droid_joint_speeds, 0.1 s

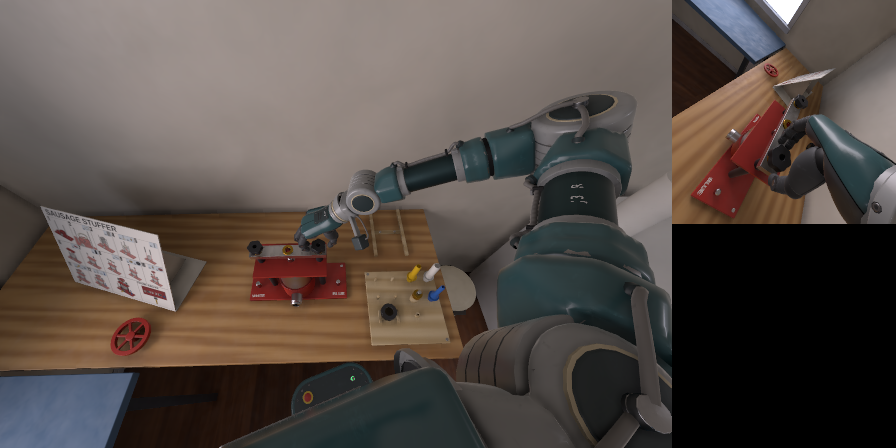R joints 93 54 -125 116 87 -23 -19, 434 -87 275, 5 0 -100, 26 97 1, 46, tips 15 16 124, 24 77 125, 6 77 125, -10 40 66, -22 40 59. Torso joints 902. Base. Camera 121 -27 841, 53 -18 -83, -33 -94 0

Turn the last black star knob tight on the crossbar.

[-0.79, 0.01, 1.10, -0.47, 1.14, -1.11, -2.17, 0.52, 0.000, 0.000, 0.000, 0.000, 0.000, 0.000, 0.000, 0.000, 0.000, 0.000, 0.000, 0.000, 0.000, 0.000, 0.000, 0.003, 0.000, 0.000, 0.00]
